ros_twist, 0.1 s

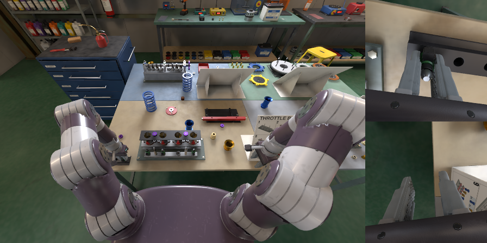R 288 -364 935, 0 1 -100, 99 12 0, 38. L 364 356 801, 0 0 -100, 1 100 0, 20. Base. Head 0 52. Camera 17 0 1604, 61 0 -79, 0 -100 0

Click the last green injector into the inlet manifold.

right_twist: {linear: {x: 0.000, y: 0.000, z: 0.000}, angular: {x: 0.00, y: 0.00, z: 0.00}}
right_gripper: {position: 0.038}
left_twist: {linear: {x: -0.001, y: 0.000, z: 0.050}, angular: {x: 0.00, y: 0.00, z: 0.00}}
left_gripper: {position: 0.000}
cmd_vel: {linear: {x: 0.000, y: 0.000}, angular: {z: 0.00}}
head: {pan: 0.00, tilt: 0.00}
